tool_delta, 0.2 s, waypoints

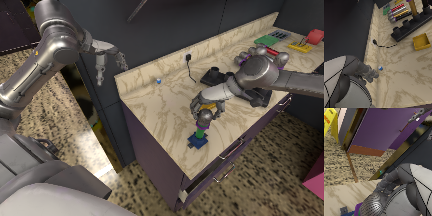R 166 464 388, 0 100 0, -98 0 18, 50, tips 13 18 134, 25 84 136, 6 84 136, -11 84 131. L -179 342 486, 0 100 0, -52 0 -85, 104, tips 9 10 133, 25 -112 135, 6 -113 135, -11 -113 131. Base. Camera 641, 0 73 68, 100 0 0

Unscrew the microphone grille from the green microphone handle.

R500500500500500492484t500508498i500495499m500496499r500495500 L500500500 B500500500
